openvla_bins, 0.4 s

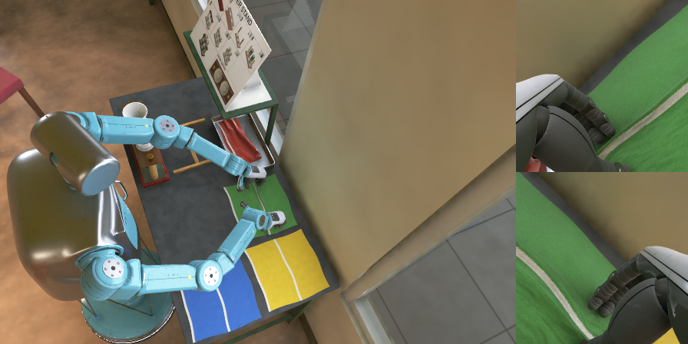R 59 215 1606, -9 49 87, 92 -30 26, 39, tips 15 5 124, 21 57 126, 4 59 125. L -10 51 1692, -10 50 86, -92 28 -28, 34, tips 15 -11 125, 21 -59 125, 4 -62 125. Base. Camera 1500, 10 -50 -86

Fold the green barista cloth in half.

132 126 129 128 128 128 84 128 128 128 128 130 128 128 123 128 132 127 129 128 128 128 68 128 128 128 128 132 128 128 132 128 128 128 128
